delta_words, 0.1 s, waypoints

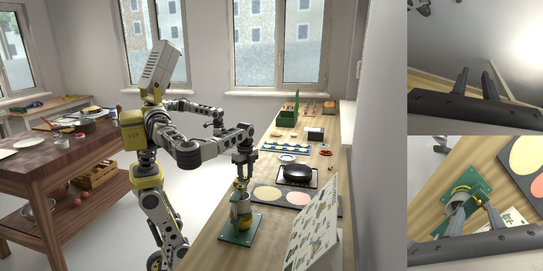R 141 585 1051, 0 100 0, 81 0 59, 44. L 58 680 1663, 0 100 0, 27 0 96, 28. Base. Camera 807, -2 35 94, 100 6 0

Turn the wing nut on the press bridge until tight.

R right 2 down 8 away 15 cw 8 close 1 L right 0 tipaway 0 B499500499
